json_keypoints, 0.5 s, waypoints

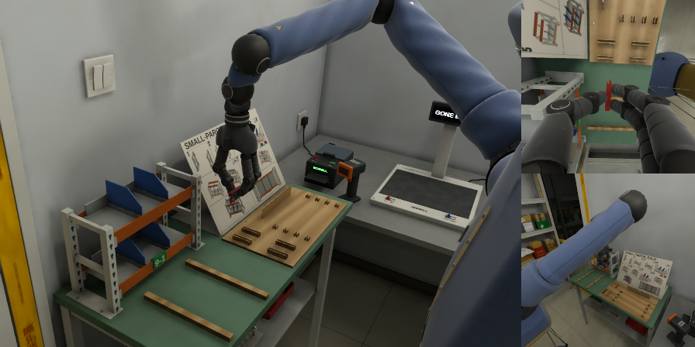R 710 -108 208, -1 -1 -100, -100 0 1, 2, tips 0 -12 176, 15 13 177, -15 12 178. Base. Camera 150 787 769, 43 -79 -44, -86 -51 6
{"arm": {"points": [712.1, -106.9, 328.1, 721.6, -107.7, 208.0, 699.4, -107.7, 208.3], "thumb": [0.0, -12.3, 175.7], "index": [15.2, 12.6, 177.2], "middle": [-15.2, 12.2, 177.8]}, "base": [0.0, 0.0, 0.000]}

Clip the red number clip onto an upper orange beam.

{"arm": {"points": [753.0, 44.8, 342.3, 761.2, 44.6, 222.2, 741.2, 44.6, 222.5], "thumb": [0.0, 11.8, 162.7], "index": [15.2, -5.9, 168.8], "middle": [-15.2, -7.9, 168.6]}}
